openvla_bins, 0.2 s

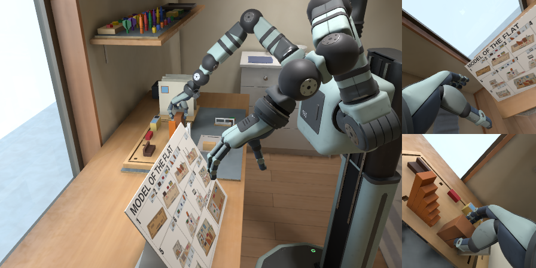R -97 -77 1446, 0 90 43, -98 -7 16, 41, tips 13 12 105, 20 66 106, 5 66 105, -8 35 52. L 71 65 643, 1 89 46, 99 -6 9, 81, tips 13 10 103, 18 -89 104, 3 -89 105, -11 -90 102. Base. Camera 1458, -1 -89 -46

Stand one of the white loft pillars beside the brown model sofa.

128 123 125 128 128 128 126 128 128 128 127 128 128 128 128 128 128 127 129 128 128 128 128 128 128 255 128 128 128 128 128 128 128 128 128 128 128 128 128 128 128
